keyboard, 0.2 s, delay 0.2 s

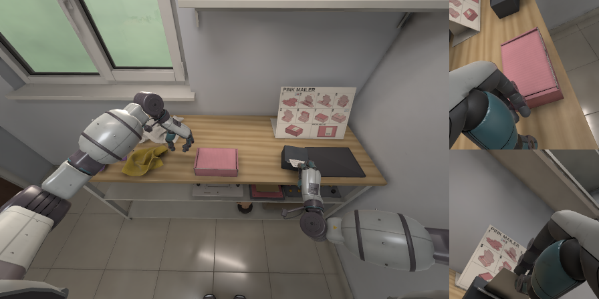R 342 619 412, 19 50 85, 11 -87 49, 0, tips 22 48 152, 30 64 154, 6 64 155. L -219 606 520, -23 97 -5, -95 -24 -20, 32, tips 22 -32 154, 30 -84 155, 6 -85 154. Base. Head 1 50. Camera 1513, 0 77 64, 100 0 0

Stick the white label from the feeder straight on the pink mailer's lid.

R> a42 r9 w5 q1
